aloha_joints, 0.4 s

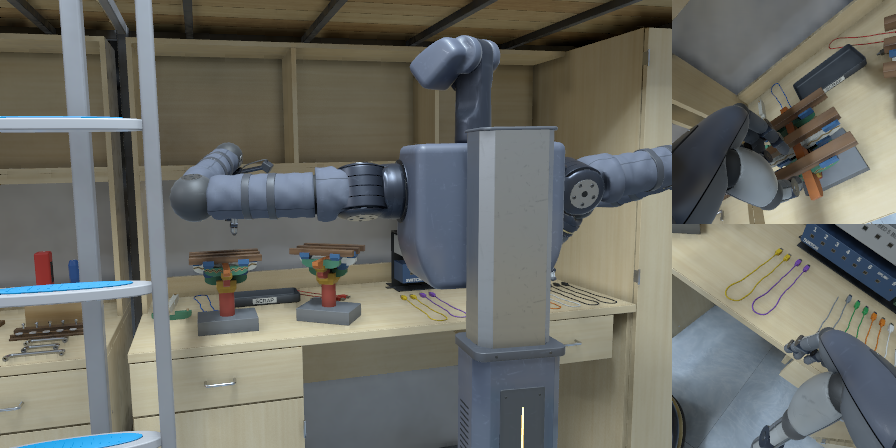R joints 15 101 -35 128 88 -36 23, 383 -325 157, -18 20 -96, 96 26 -12, 96, tips 15 -12 123, 21 106 124, 4 106 125, -13 107 122, -28 104 102. L joints 72 84 -57 99 77 -71 23, 519 493 300, 0 -1 -100, -99 -14 0, 16, tips 15 -25 125, 15 -69 125, 6 -44 74, -10 -40 66, -22 -39 59. Torso joints 677. Base. Camera -995 434 478, 98 -15 -11, -15 -99 -2
[1.264, 1.471, -0.996, 1.736, 1.343, -1.245, 0.404, 0.17, 0.015, -0.025, 0.125, 0.015, -0.069, 0.125, 0.006, -0.044, 0.074, -0.010, -0.040, 0.066, -0.022, -0.039, 0.059, 0.269, 1.759, -0.617, 2.235, 1.544, -0.621, 0.398, 1.00, 0.015, -0.012, 0.123, 0.021, 0.106, 0.124, 0.004, 0.106, 0.125, -0.013, 0.107, 0.122, -0.028, 0.104, 0.102, 0.677, 0.000, 0.000, 0.000]

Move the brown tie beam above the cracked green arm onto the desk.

[1.238, 1.428, -1.000, 1.594, 1.361, -1.186, 0.260, 0.17, 0.015, -0.025, 0.125, 0.015, -0.068, 0.125, 0.006, -0.044, 0.074, -0.010, -0.040, 0.066, -0.021, -0.038, 0.059, 0.269, 1.760, -0.618, 2.235, 1.545, -0.620, 0.397, 1.00, 0.015, -0.012, 0.123, 0.021, 0.106, 0.124, 0.004, 0.106, 0.125, -0.013, 0.107, 0.122, -0.028, 0.104, 0.102, 0.677, 0.000, 0.000, 0.000]
